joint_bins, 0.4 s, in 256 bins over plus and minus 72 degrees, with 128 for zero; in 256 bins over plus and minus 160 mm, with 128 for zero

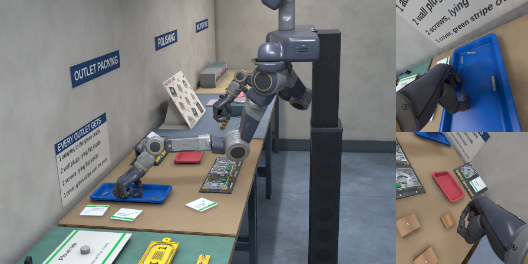R joints -65 -47 95 106 75 -77 -44, 347 -397 126, 1 0 -100, 87 49 0, 0, tips 17 39 106, 19 51 108, 6 43 69, -10 41 61, -21 40 55. L joints -23 32 40 65 -29 -54 15, 611 249 0, 0 0 -100, -90 -43 0, 18, tips 17 -24 106, 17 -70 108, 7 -44 74, -10 -40 66, -21 -39 60. Torso joints 632. Base. Camera -10 1887 756, 20 -94 -28, -98 -19 -4

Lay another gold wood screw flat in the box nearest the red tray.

128 128 128 128 128 128 128 0 128 128 128 128 128 128 128 128 128 128 128 128 128 128 128 128 128 128 127 128 129 128 29 129 124 128 129 132 128 128 128 128 128 128 128 128 128 128 128 128 128 128
